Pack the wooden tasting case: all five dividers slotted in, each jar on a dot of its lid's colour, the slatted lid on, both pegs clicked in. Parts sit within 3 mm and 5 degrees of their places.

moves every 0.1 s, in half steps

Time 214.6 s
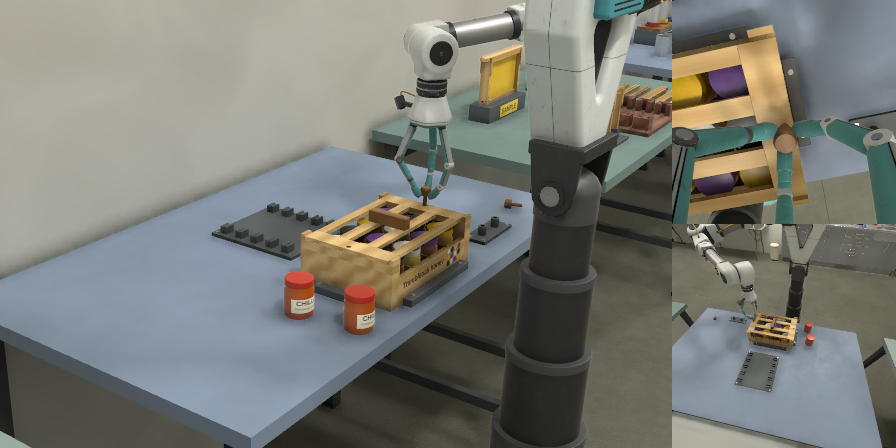C522 R549667718501600501597499523016t500486698i513508699m488508699e629577751

R500522496
R500520496
R500514496
hold
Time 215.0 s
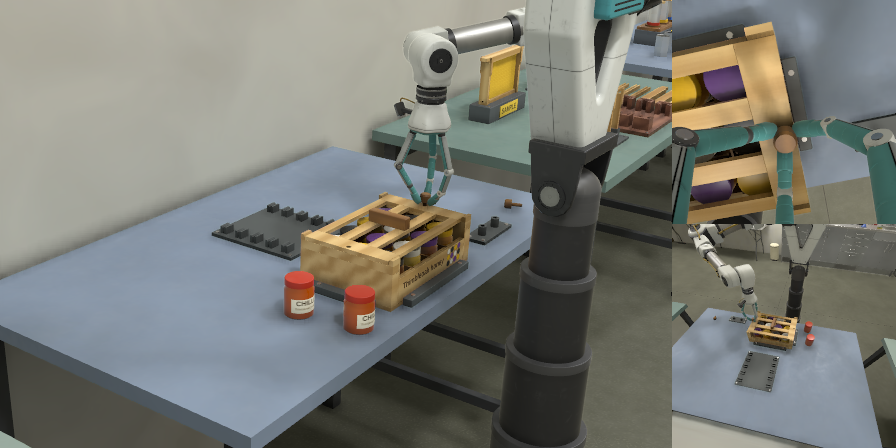C522 R549670718500600501597499523016t500486698i513508699m488508699e628578750

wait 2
Rt500507498i488494496m511493496
R500500498t500499500i500500501m500500501
R500498498i501500500m499500500
R500494498t500499500i501501500m499501500
R500484498t500498500i501501499m499501499
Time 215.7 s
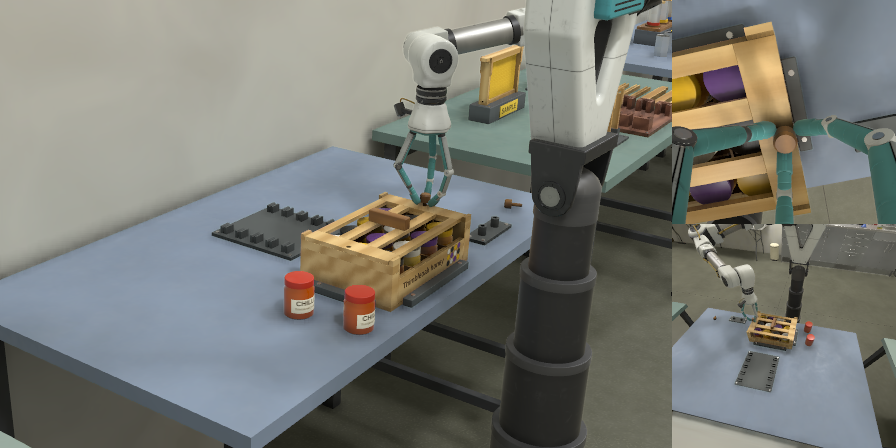C522 R549670718500600501597499523020t500484698i515509699m486509699e628578750

R500470498t500498500i502501500m498501500
R500460498t500497500i502501500m498501500
R500456496t500499500i502501500m498501500
R498468496t500498500m498501500
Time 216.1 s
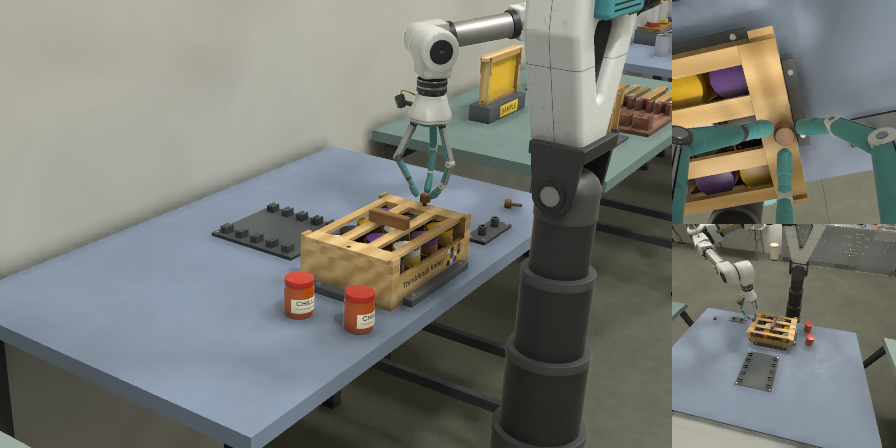C522 R549665718500600501597500523025t500482698i517510699m484510699e629576751

R500482498t500498501i501501500m498501500
hold
R500496498t500498501m499500500
Ri501500500
hold
Rt500505500i496498500m504497500
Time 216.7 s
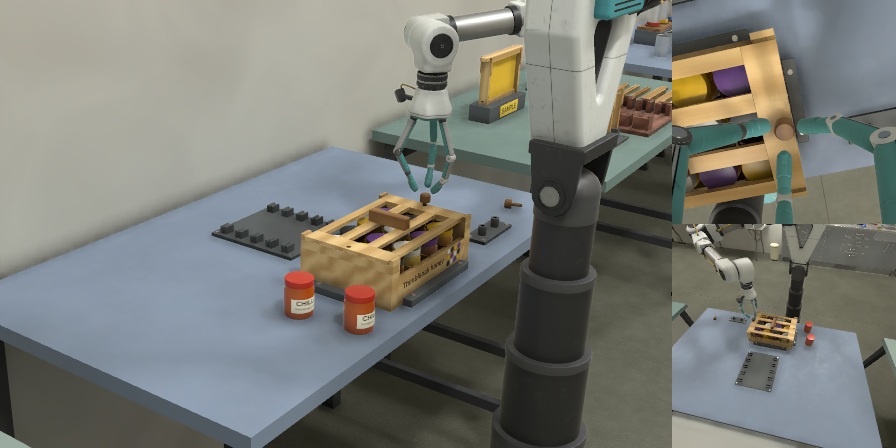C522 R549663718500600501597499523029t500479700i518511699m482511699e629576751

R500500496i496498500
Rt500505500i496498500m504498500
R500502496t500505500i496498500m504498500
R500502498t500505500i496498500m504498500
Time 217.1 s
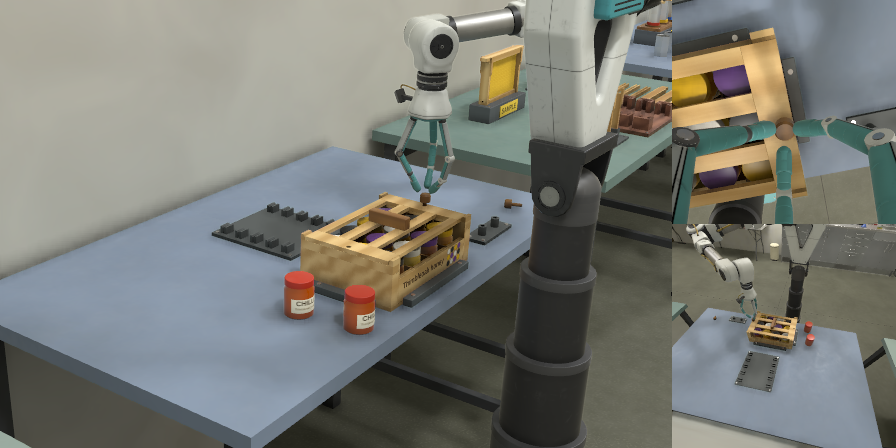C522 R549663718500600501597499523018t500485700i514508699m487508699e629576751

R500502498t500505500i496498500m504498500
R500504498t500504500i496498500m504498500
R500508498t500503500i496498500m504498500
R500512498498500500500t500504499i496497499m504497499
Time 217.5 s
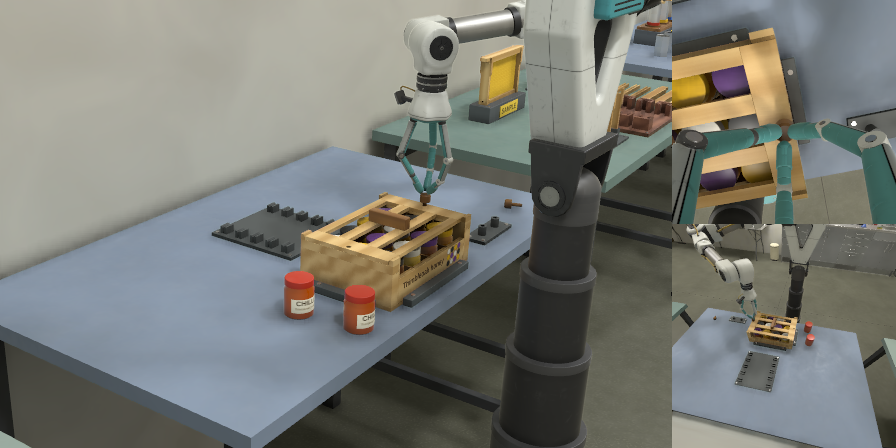C522 R549664718500600501597499523006t500491700i508505699m492505699e629576751

R500512498t500501500i499499500m501499500
R500512498
R500516498t500499500
R500518498t500499500i501500501
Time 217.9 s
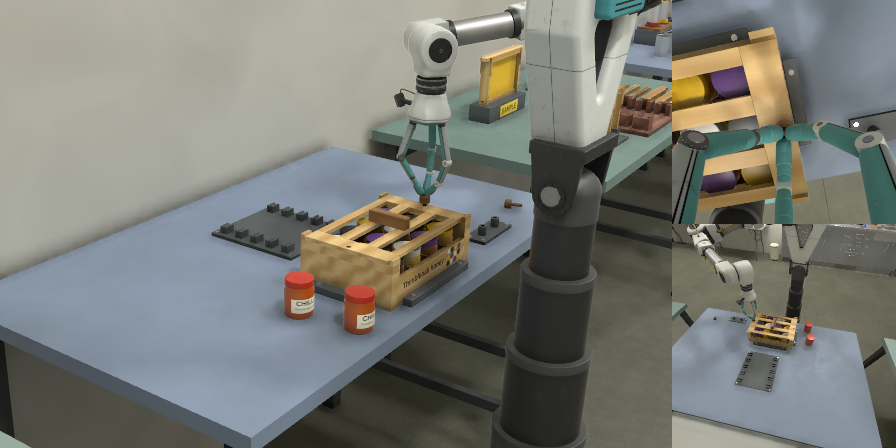C522 R548665718500600500597500523002t500492699i507504698m494503698e629577751

R502520496i501500502m499501502
R500510498
R500492496t500503499i498499500m502499500
R500478498t500500501i501501501m499501501
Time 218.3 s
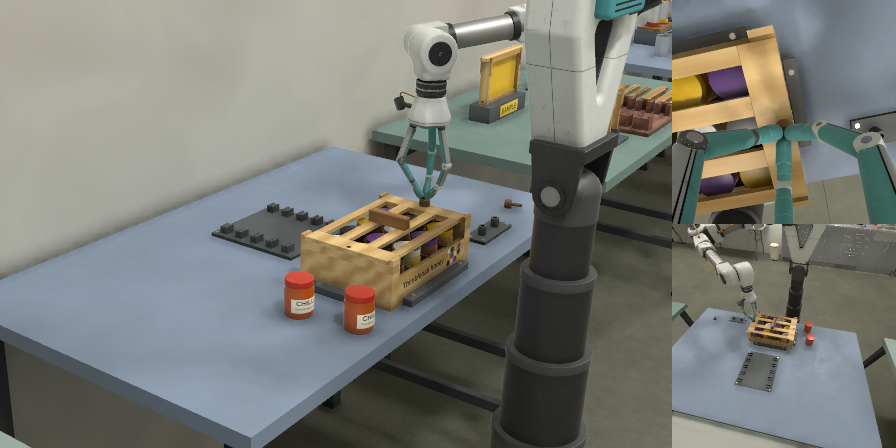C522 R549667718501600500597499523002t500492699i506504699m494503699e629577751

R500462498t500500501
R500458498t500499500
R502470496
hold
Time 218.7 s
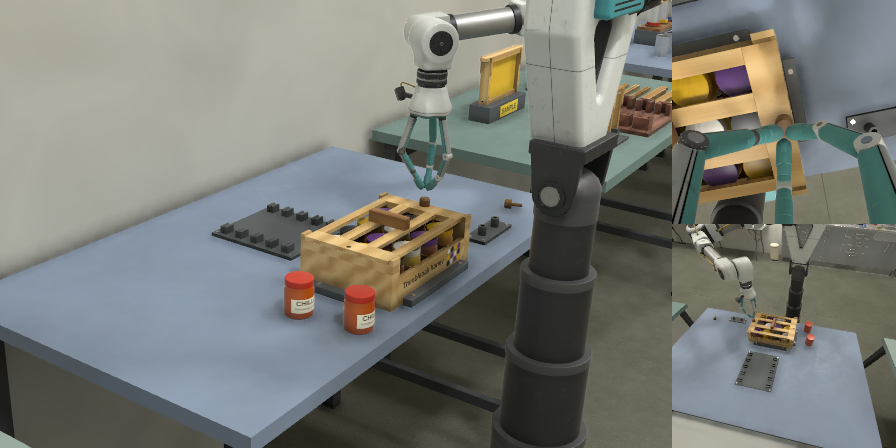C522 R549661718500600500597500523003t500492699i507504700m493504700e629575751

R500494496
hold
hold
hold
R506484504500502500500t500497501i502501500m498501500
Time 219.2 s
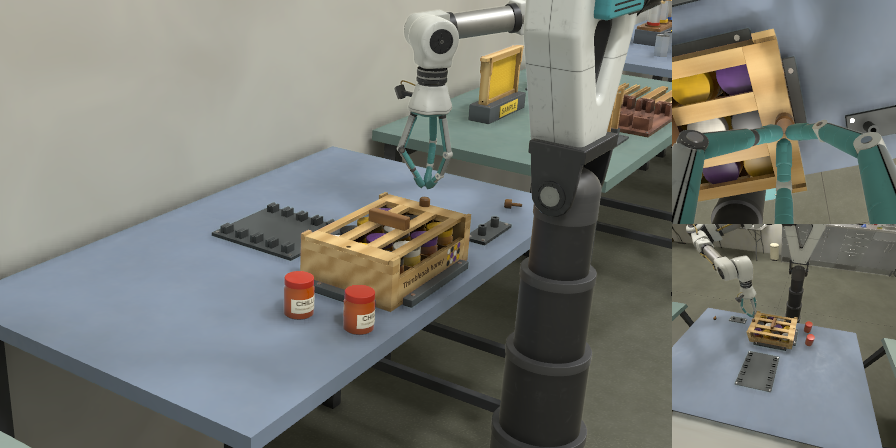C522 R549661718500600500597500523003t500492699i507504700m493504700e629575751

R515474515500504500500t500491501i507504500m493504500
R540484546500510500500t500487500i512506500m488507500
R564508576500516498500t500486500i512507500m488507500
R586532602500524498500
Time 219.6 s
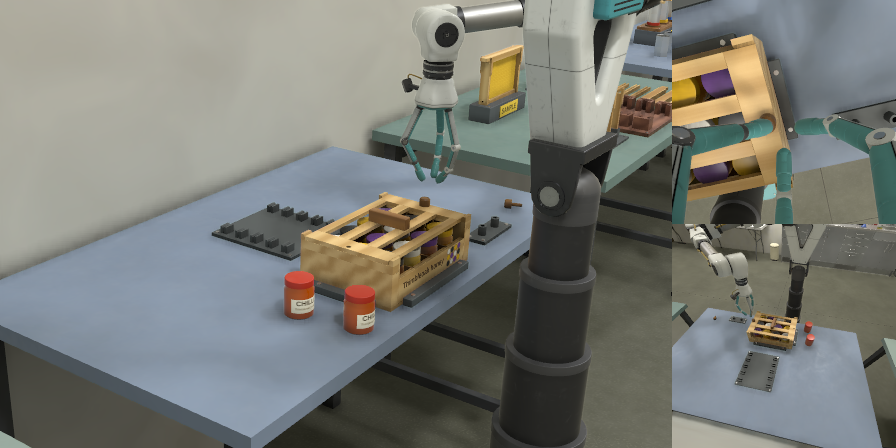C522 R554659724501600500598499518029t500478700i518510700m482510700e637572751

R597546614502526498500t500496500
R601552617502528498500
R600554619502526496500
R600554619500528496500
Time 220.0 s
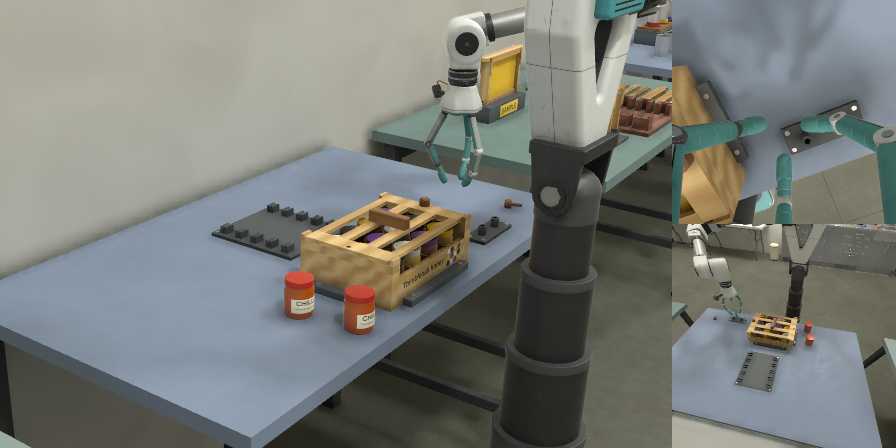C522 R569668744502600500600498503037t500474700i522513700m479512700e652567748

R600554619500526496500
R600554619500528498500
R600554619502526498500
R597552616502526498500
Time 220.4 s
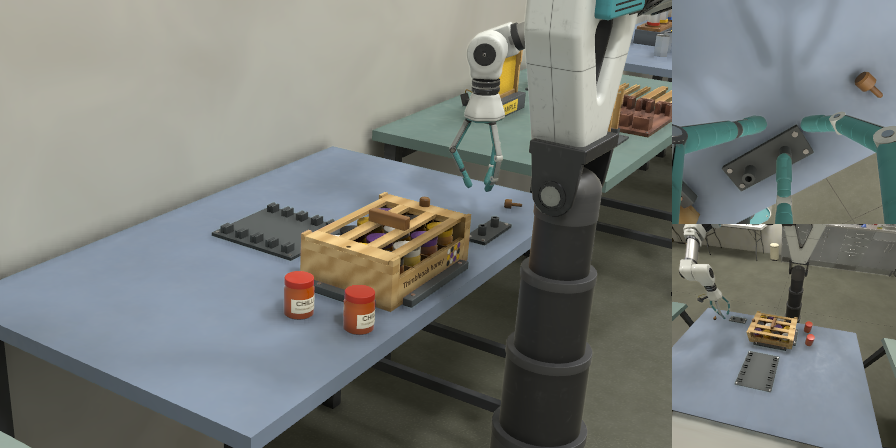C522 R586677764504600499599496488037t500474700i522513700m479512700e660564745

R593548610502524498500
R575538589502520498500
R555526563502516498500
R529514533
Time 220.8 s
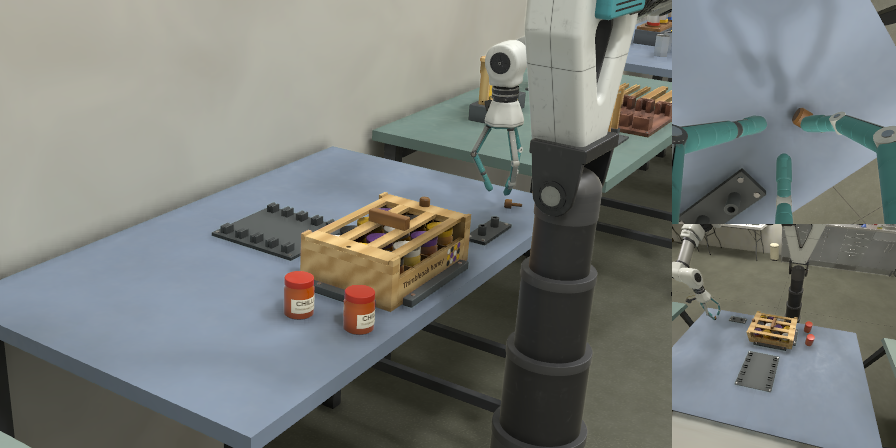C522 R599684780505600498597495476037t500474700i522513700m479512700e662564744

R513504513
hold
hold
hold
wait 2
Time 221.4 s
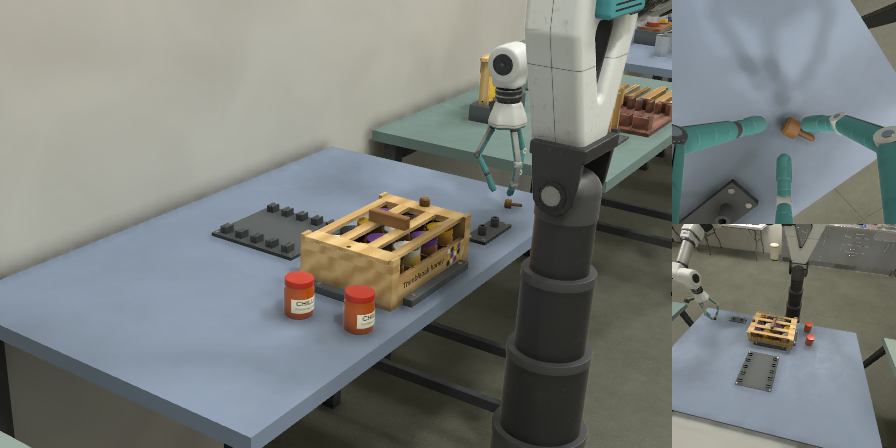C522 R601685782505600499596495474037t500474700i522513700m479512700e662564744

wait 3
R498508498e490502505
R500520498
R498534498
R500540498
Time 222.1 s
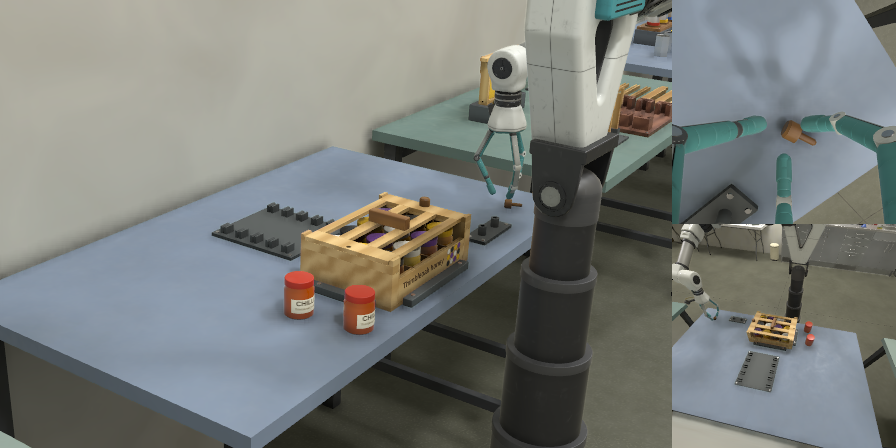C522 R601688782505600499596495474037t500474700i522513700m479512700e661565745

R500536498
R502528498500500500500
R500516496
hold
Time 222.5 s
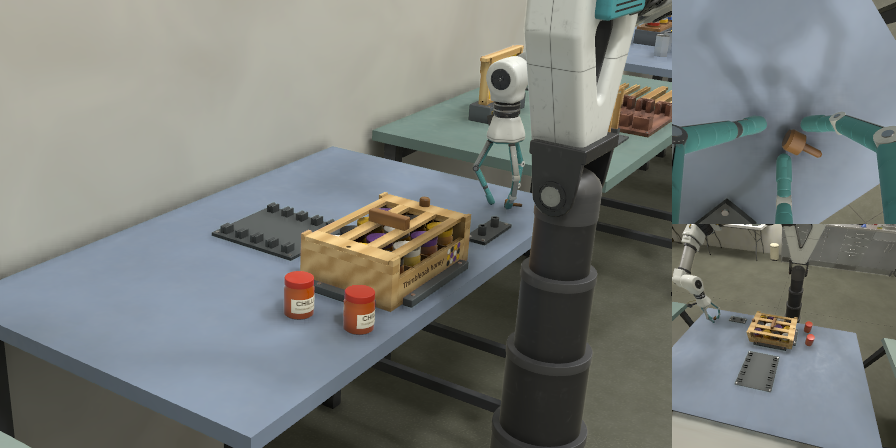C522 R601694782505600499596494474037t500474700i522513700m479512700e659568745

hold
hold
Ri494496500m506496500
hold
Ri494496500m506496500
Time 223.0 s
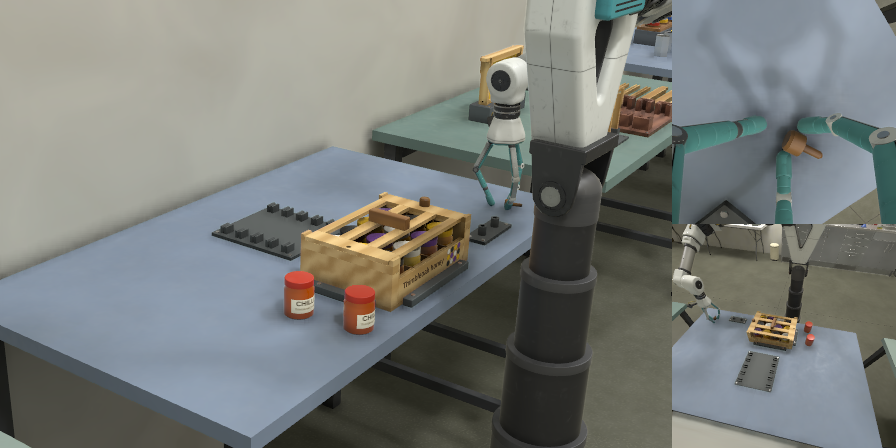C522 R601694782505600499596494474030t500474700i517510700m483510700e658568745

Ri496498500m504498500
Ri495498499m505498499
Ri492497498m507498498
Ri490497497m509498497
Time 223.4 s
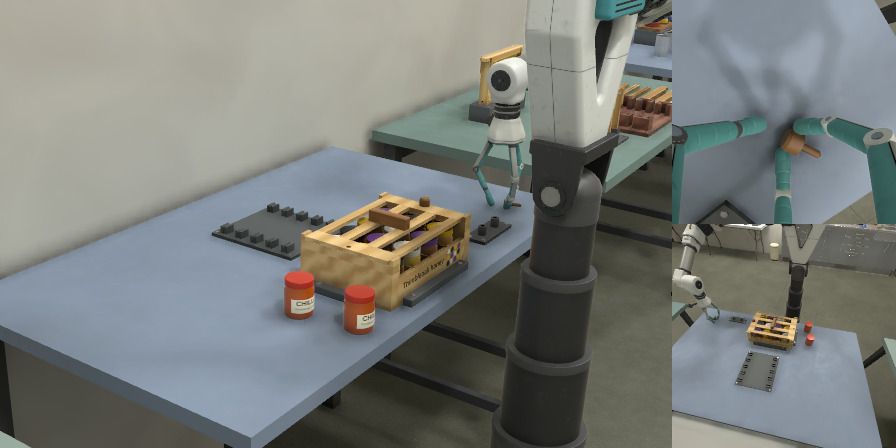C522 R601694782505600499596495474027t500474700i515508700m485508700e659568745

Ri489497497m511498497
Ri489498497m512499497
Ri488499497
hold
hold
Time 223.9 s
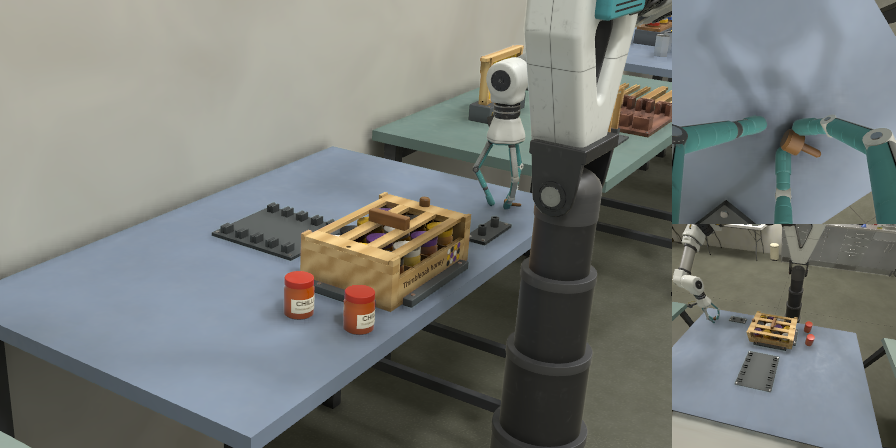C522 R601694782505600499596495474026t500474700i515508700m485508700e659568745

R500480498
R498460496
R499434492500496504500
R497420484499490512500
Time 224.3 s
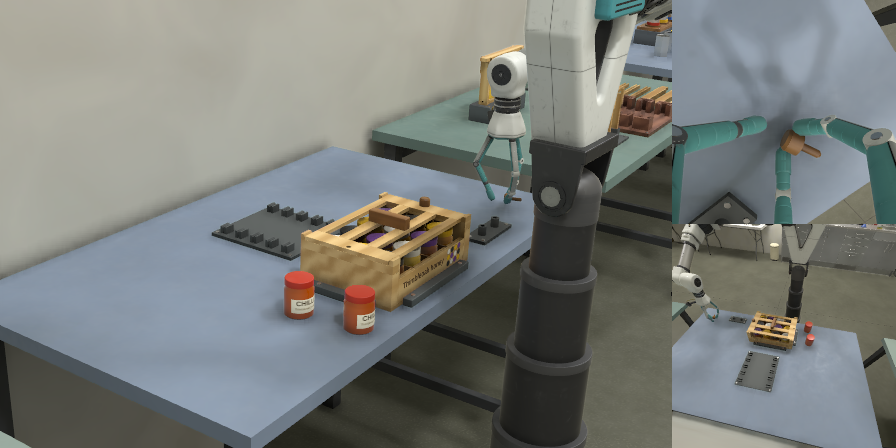C522 R601690782505600499597495474026t500474700i515508700m485508700e660565745

R495420465500476528500
R490434447498460544500
R490456431499450554500
R486476429499446560500
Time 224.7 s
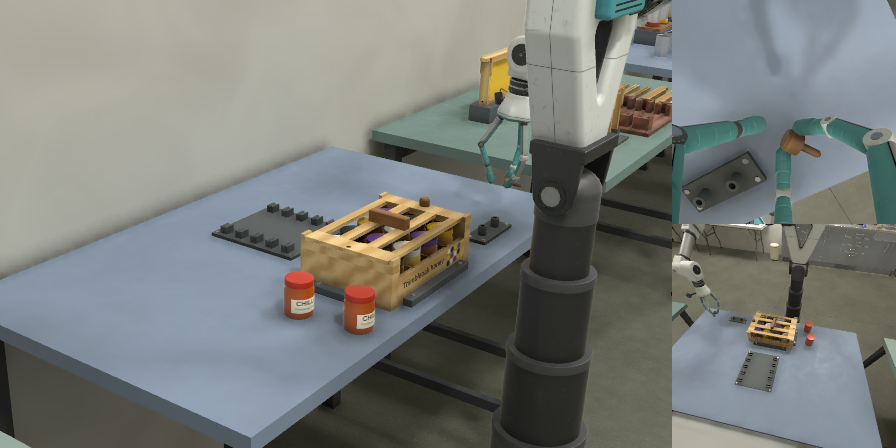C522 R598679775485599497599514493026t500474700i515508700m485508700e672555740

R486490433499448558500
R487498441497450556500
R489502445494454554500
R489506443485450555500
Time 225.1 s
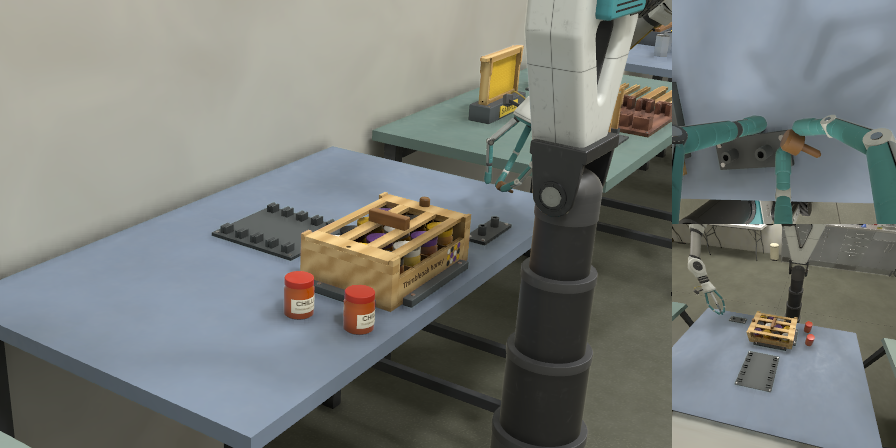C522 R594677764458590486588544519026t500474700i515508700m485508700e678550735

R483508438477446558500
R475508436471440564500
R469506435468438566500
R471506443473446558500
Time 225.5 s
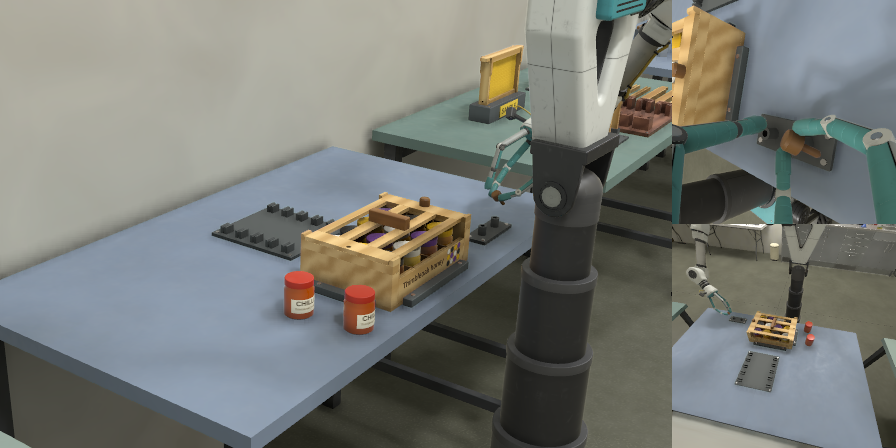C522 R590678751441568457559573534026t500474700i515508700m485508700e673559739

R476508454478458544500
R487508469486474527500
hold
R499500490
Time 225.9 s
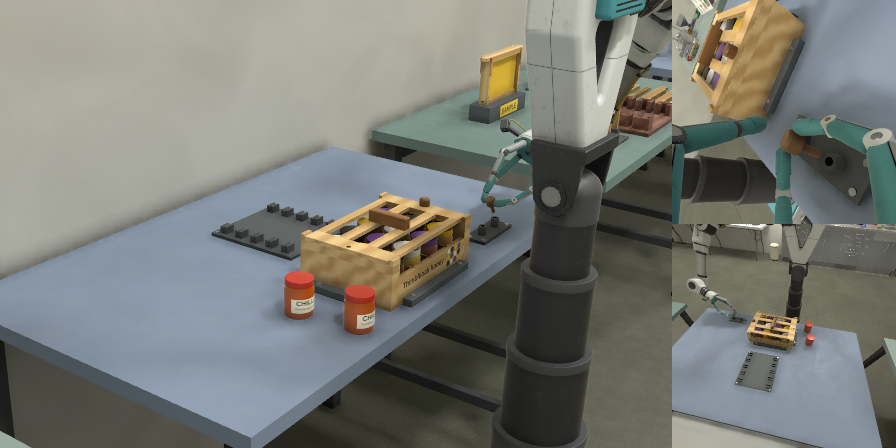C522 R587678745438550439536587535026t500474700i515508700m485508700e665570742

hold
hold
hold
hold
R495488490
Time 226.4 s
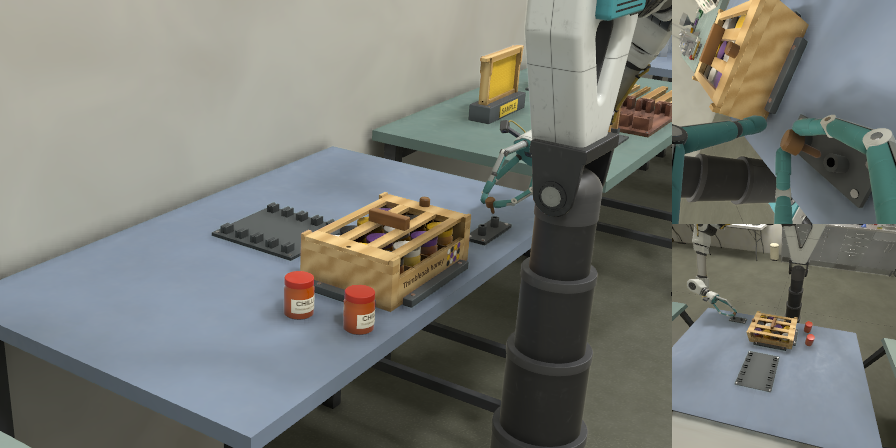C522 R587678744439550439536587535026t500474700i515508700m485508700e664570742

R488480477502498498500
R468480451500496498500
R454488430500494496500
R454504430
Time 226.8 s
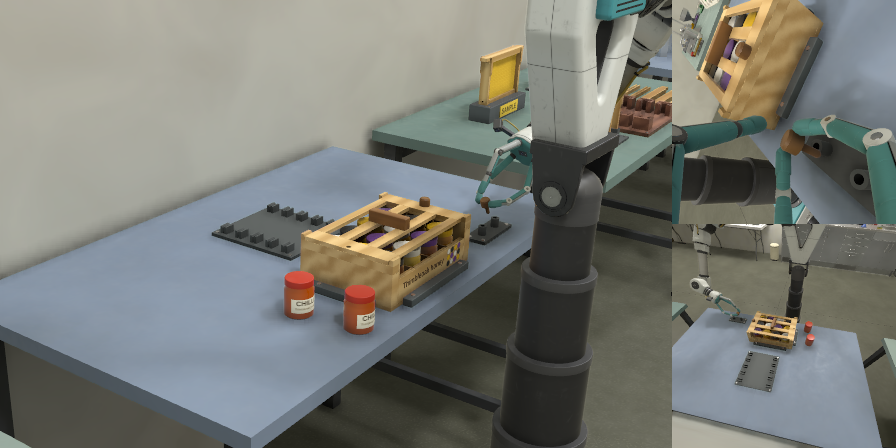C522 R582676737441551437536586536026t500474700i515508700m485508700e666568742

R466512447
R484514471
hold
R499502494
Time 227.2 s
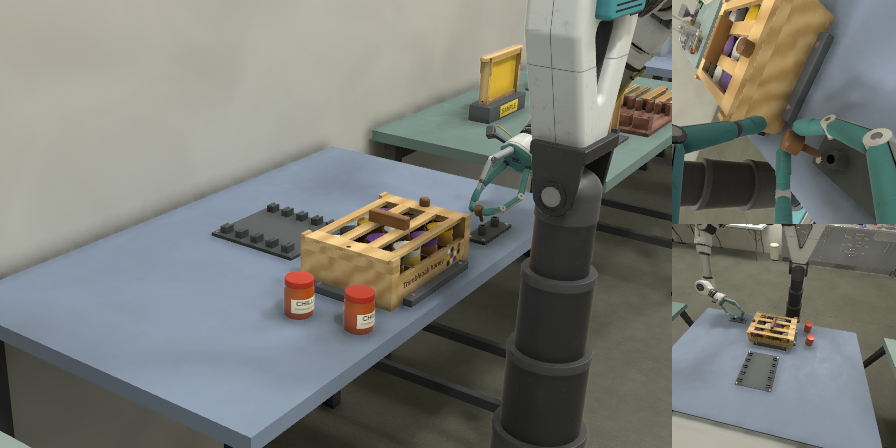C522 R579679732441551437536586536026t500474700i515508700m485508700e665569742

hold
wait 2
R504502500
R506508502500502502500
R508514505e486514505
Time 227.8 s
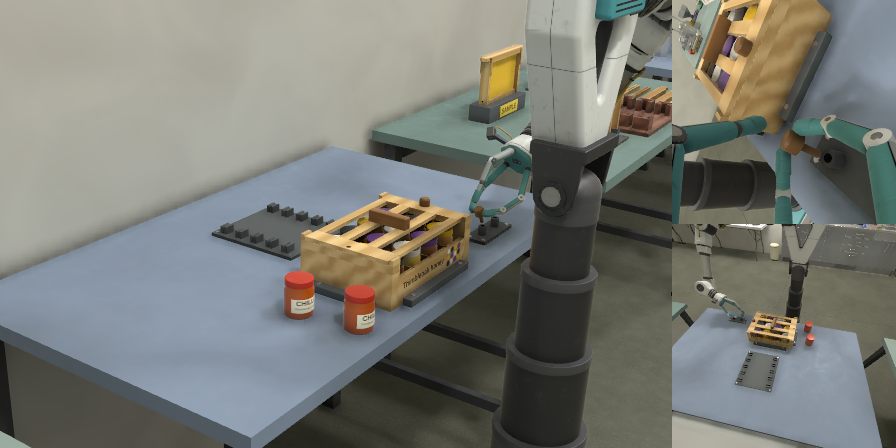C522 R579680732441551437536586536026t500474700i515508700m485508700e665570742

R507516507498502504500
R509514511498500504500
R511512509
R510506505506500495500
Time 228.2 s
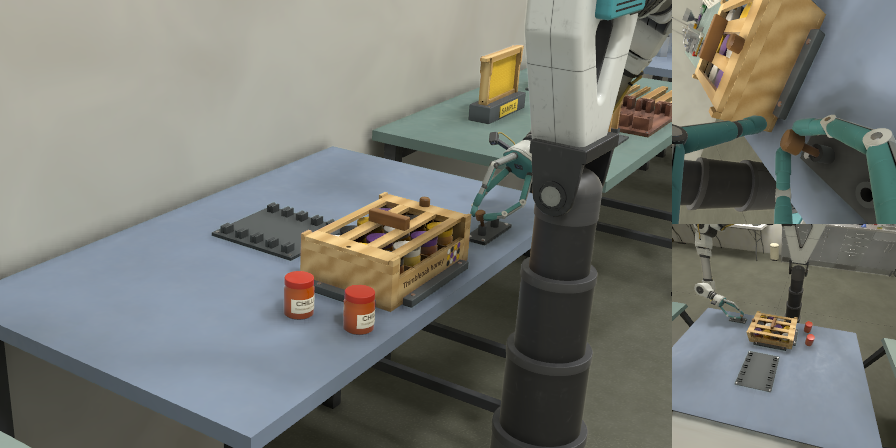C522 R581682734440549437535587534026t500474700i515508700m485508700e663572742

R506500501515500483500
R502494496528498472500
R497492492537498463500
R495490492544498459500
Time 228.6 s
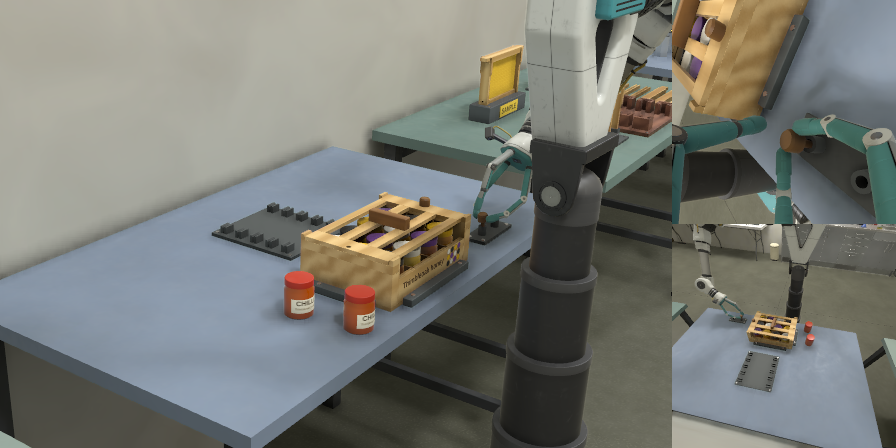C522 R582683734449567445547575547027t500474700i515507700m485508700e666566742

R493490489546498458500
R491492489546498458500
R491496487546498458500
R491500489546500456500
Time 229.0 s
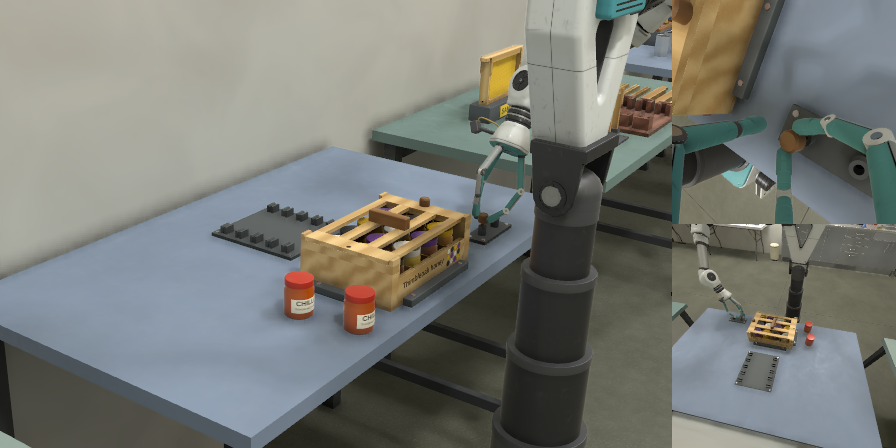C522 R581684734468588465561547564027t500474700i515507700m485509700e669560741

R493504491544500456500
R493506493542500459500
R494506498537500465500
R496502500526500478500
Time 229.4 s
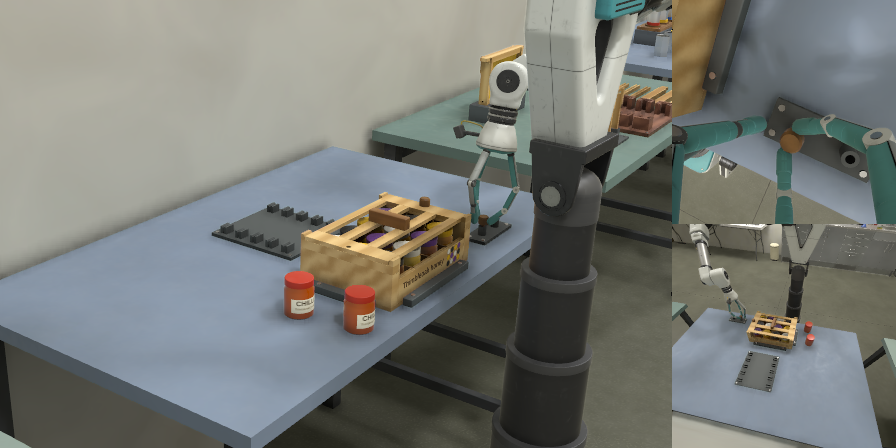C522 R581686734488598486568518571027t500474700i515507700m485509700e663561744

hold
R502498500504500494500
hold
hold
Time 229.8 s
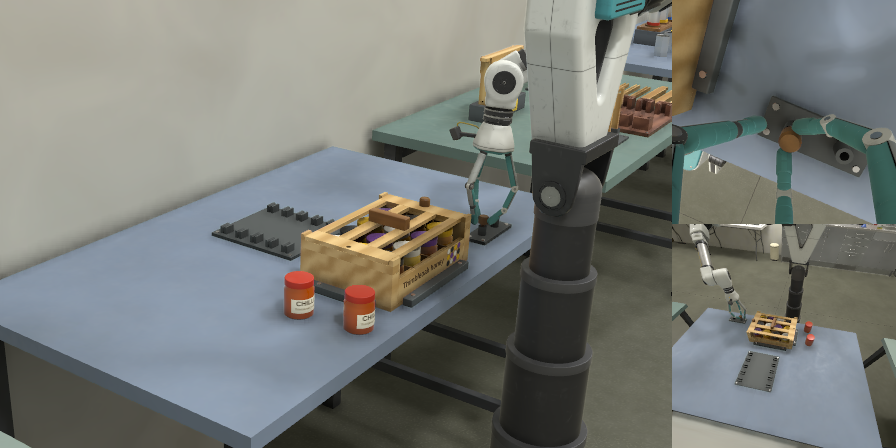C522 R581686735492599489568513572026t500474700i515507700m485509700e660562745

hold
Ri494500499m501500500
Ri500500501m501500500
R502500498t500499500i501501500m500501500
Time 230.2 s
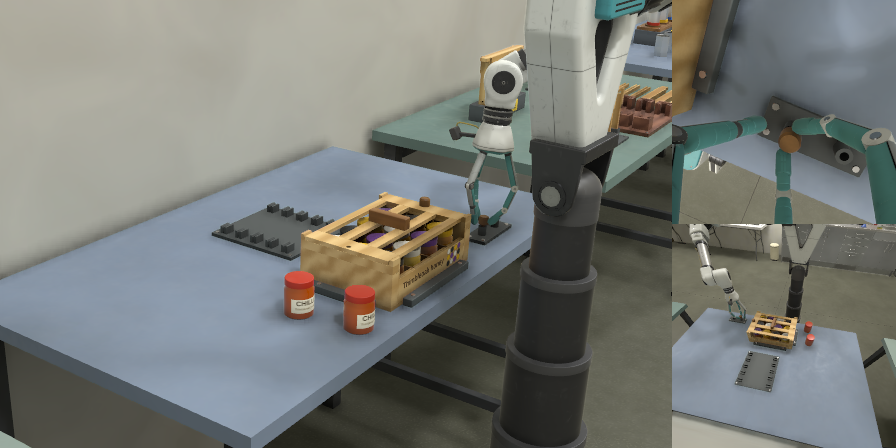C522 R581686735492599489568513572028t500474700i516507701m484509701e660562745

R504504500502500500500i501501500m500501500
R508508503504500500500t500501500
R510510505t500503500
R508508503t500504500
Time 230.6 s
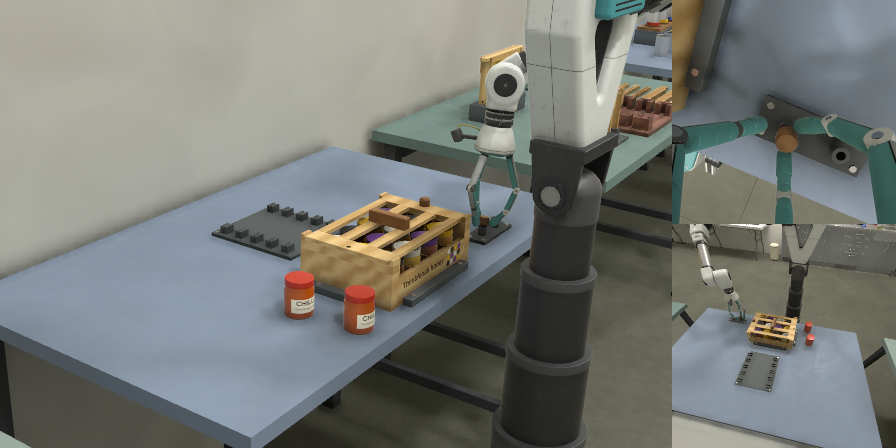C522 R582687736492599491568512572028t500476700i516508700m483510701e660562745

R504504500502500500500i502501499m498501499
R502500498i503503499m497502499
Rm498501499
hold
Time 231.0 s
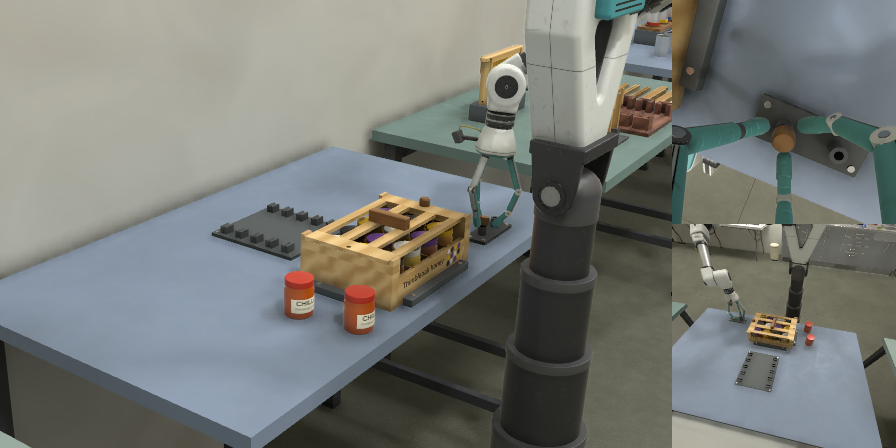C522 R583688736492599491568512572031t500478700i519511700m481511699e660562745

hold
Rt500503500i497499500m502499500
Rt500506500i496498500m504497500
Ri496498500
Rt500506500i496497500m504498500
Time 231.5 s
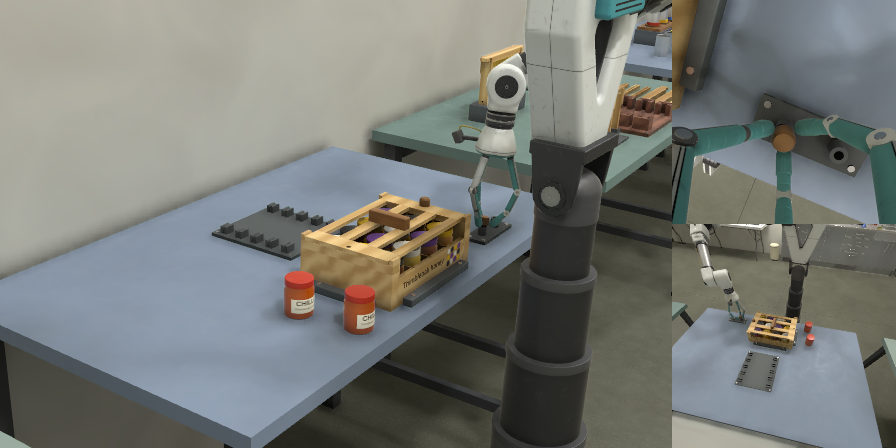C522 R583688736492599491568512572022t500483700i515509699m485508699e660562745

Rt500506500i496497500m504498500
Rt500501499i496497500m504498500
Rt500504499i497498499m502499499
Rt500508497i492496497m507496497
R500496498t500510497i491495496m509495496
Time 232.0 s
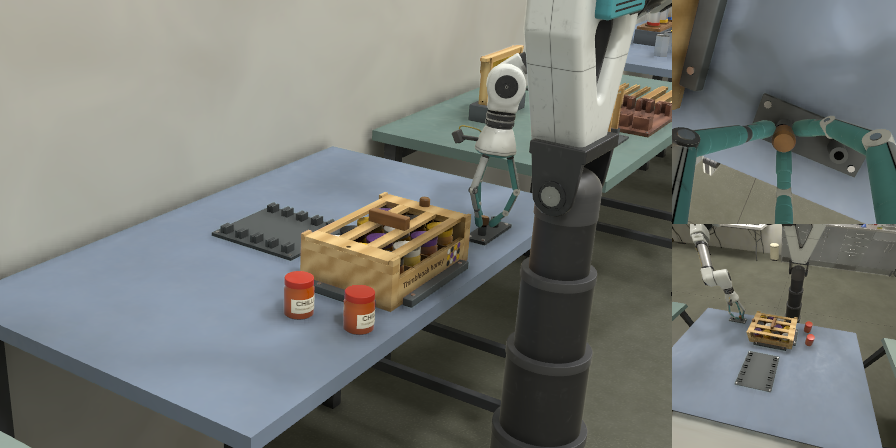C522 R583688736492599491568512572018t500484700i513508700m487508699e660562745

R500480498
R500460498
R500434498i492494497
R500416496t500508498
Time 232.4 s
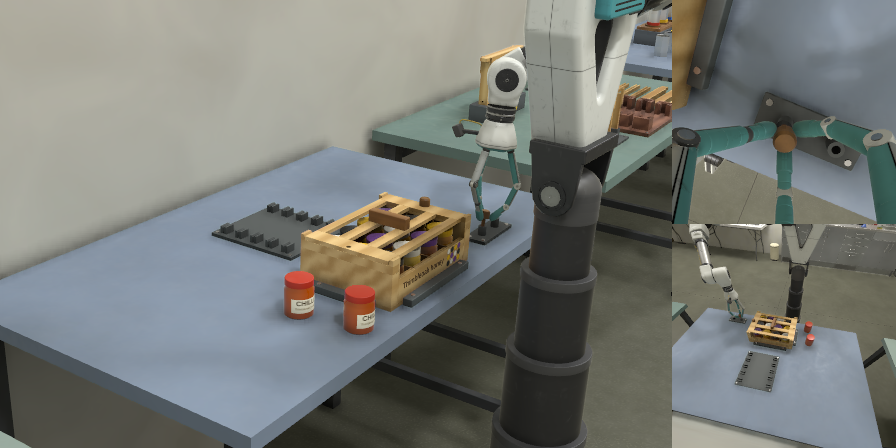C522 R583683736492599491568512572017t500485699i513508699m487508699e662561744

R500406496
R500402496
R495402492
R487404487
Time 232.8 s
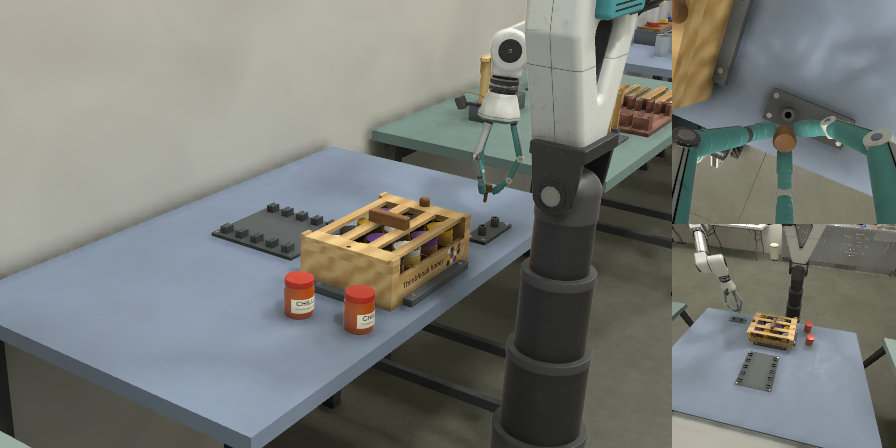C522 R583668736491599491568512572017t500485700i513508699m487508699e668556742

R469416465500500498500
R445432443502500496500
R417456415502500496500e424520540
R396478395502500496500e383528552
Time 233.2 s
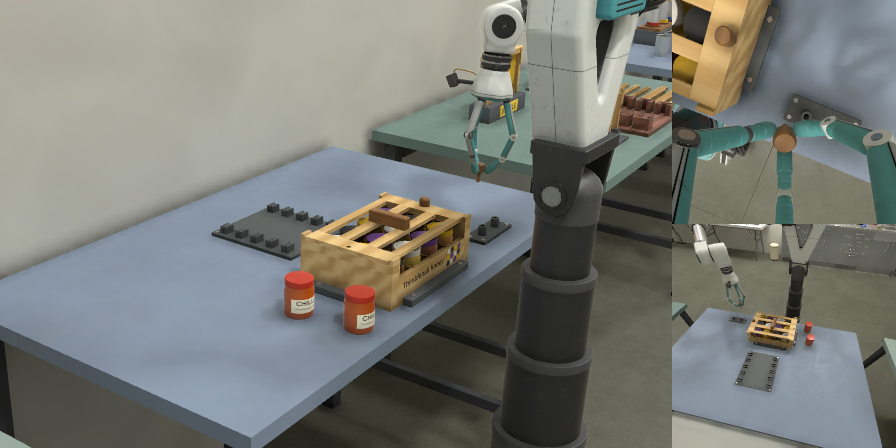C522 R575656729493599492569511572017t500485700i513508699m487508699e664556744

R387492384502500496500
R384496380502500494500
R384496378502500494500
R384498378504500496500
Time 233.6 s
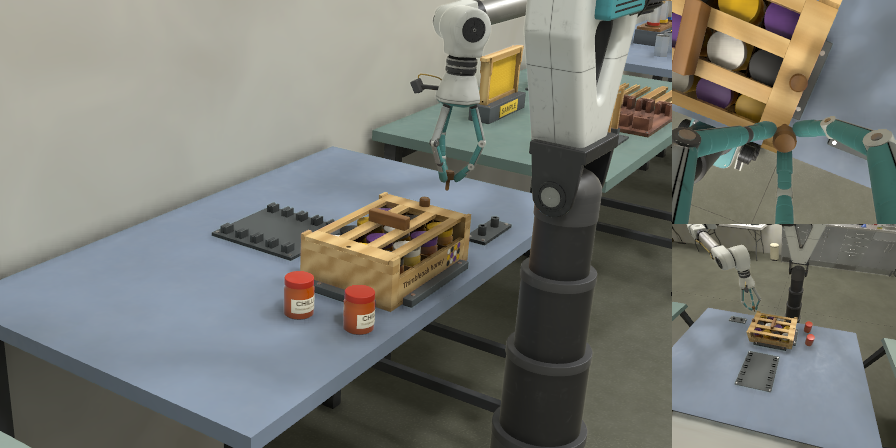C522 R557655710496600494569508572017t500485700i513508699m487508699e637562753

R384498378e311536502
R384498380504500498500e310530488
R384496380502500496500e312526472
R384498380502500496500m507494497e319528457
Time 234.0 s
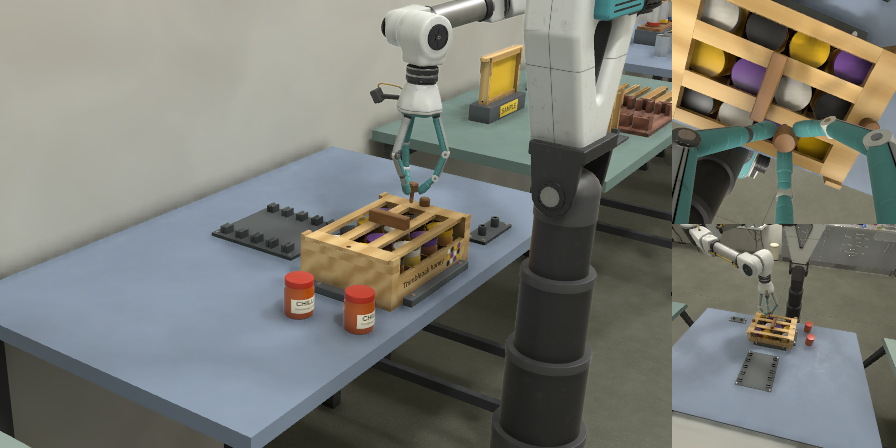C522 R538655691498600496569504572017t500485700i513508699m487508699e604568752

R384498378502500496500e324526441
R386500378
R393508385502500498500
R404520398502500498500
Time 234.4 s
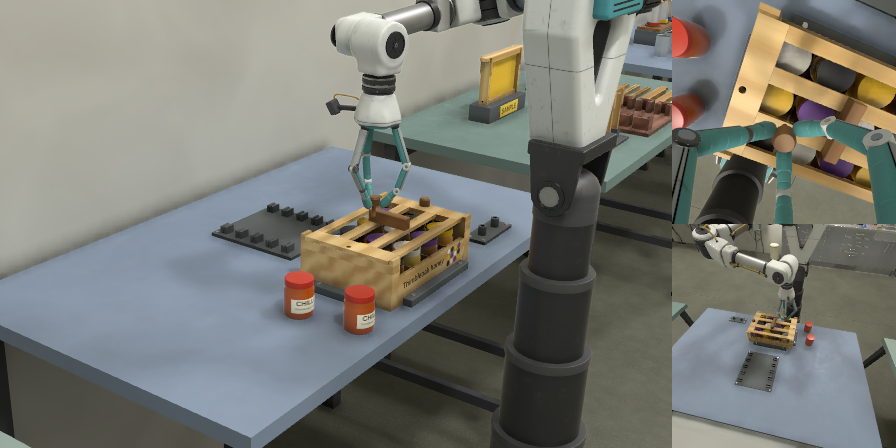C522 R519656672500600497569502572017t500485700i513508699m487508699e575572741

R432534428
R461540457
R485532483502500500500
hold
